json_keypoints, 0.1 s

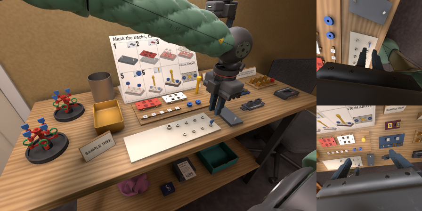R 574 -547 266, 0 0 -100, 0 -100 0, 110. L 392 -413 85, 0 0 -100, -100 7 0, 17. Camera 135 -52 390, 71 -39 -59, -48 -88 0
{"right": {"points": [574.2, -547.7, 385.6, 573.9, -482.5, 265.7, 573.9, -612.5, 265.5]}, "left": {"points": [391.7, -413.0, 205.2, 373.2, -411.5, 85.2, 409.9, -414.2, 85.2]}}

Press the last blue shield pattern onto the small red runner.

{"right": {"points": [574.4, -547.0, 385.9, 574.0, -481.8, 266.0, 574.0, -611.8, 265.8]}, "left": {"points": [391.0, -411.4, 180.0, 372.6, -410.4, 60.0, 409.3, -413.2, 60.0]}}
